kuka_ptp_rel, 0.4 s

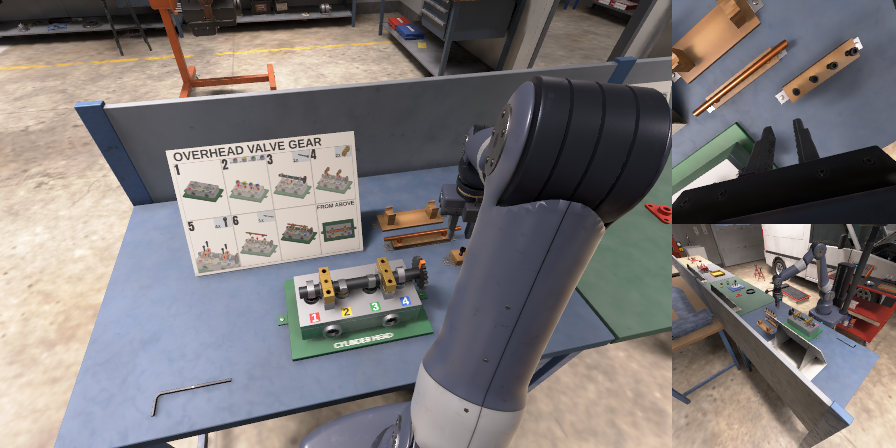R joints 29 29 86 -3 62 -9, 451 -231 130, 2 -6 -100, -32 -95 6, 26. Torso joints 499. Base. Head -11 46. Camera 20 137 666, 68 -14 -72, -20 -98 0

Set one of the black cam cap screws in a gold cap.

PTP_REL {A1 4.45, A2 8.43, A3 -5.55, A4 3.41, A5 -0.89, A6 -20.86}
